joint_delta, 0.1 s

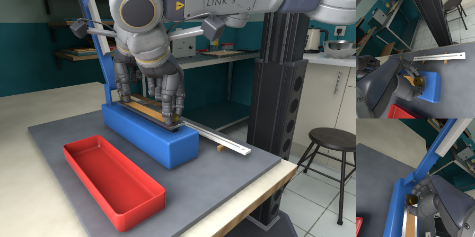R joints -55 67 78 55 -100 -98 108, 505 -100 114, 0 0 -100, -32 -95 0, 31, tips 15 24 124, 23 70 126, 6 69 126, -10 41 65, -22 40 59. L joints 17 69 -76 46 99 -101 -114, 502 99 115, -1 -1 -100, 80 60 -1, 31, tips 15 -24 125, 24 -69 125, 6 -70 125, -10 -40 65, -21 -39 59. Torso joints 714. Base. Camera 773 451 286, -59 -72 -38, -77 64 -1

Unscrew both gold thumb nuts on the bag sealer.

R611549537368521394764501t500500500i500500500m500500500r500500500l501499501 L404539453408470409255501t500500500i500500500m500500500r500500501l500500500 B500500500
